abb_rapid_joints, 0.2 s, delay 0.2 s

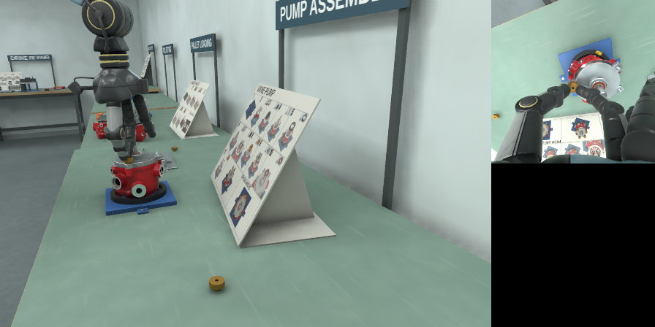R joints 25 20 -1 124 1 35 -91, 528 -221 145, 1 0 -100, 43 91 0, 8, tips 0 -17 176, 30 126 156, 0 15 178, -30 120 161. Torso joints 528. Base. Camera 437 -1064 338, 40 87 -28, 90 -42 -2
MoveAbsJ [24.8,20.1,-0.7,124.4,0.7,35.1,-90.8], vmax, fine, tool0;
g_MoveTo 8.4;
Set_thumb [0.0,-16.9,175.7];
Set_index [30.3,125.6,156.1];
Set_middle [0.0,14.8,178.0];
Set_ring [-30.3,119.8,161.2];
Set_torso [528.0];
Set_base [0.0,0.0,0.0];

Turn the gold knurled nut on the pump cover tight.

MoveAbsJ [31.6,20.7,7.2,124.5,-4.2,34.5,-119.2], vmax, fine, tool0;
g_MoveTo 8.7;
Set_thumb [0.0,-17.6,175.1];
Set_index [30.3,128.4,153.2];
Set_ring [-30.3,124.2,156.9];
Set_base [-0.2,-0.1,0.0];
